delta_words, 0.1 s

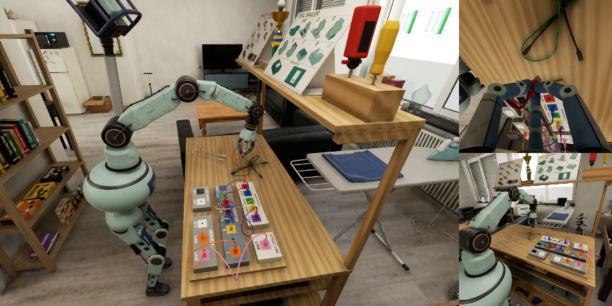R 81 600 1033, -19 98 -6, 75 11 -65, 8, tips 0 -15 145, 6 3 142, -13 7 145. Base. Camera 1580, 0 50 87, 100 0 0

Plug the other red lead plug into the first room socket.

R right 10 down 12 near 45 tipnear 1 cw 6 tipleft 3 close 8t499510495i504502502m512487491 B500500500
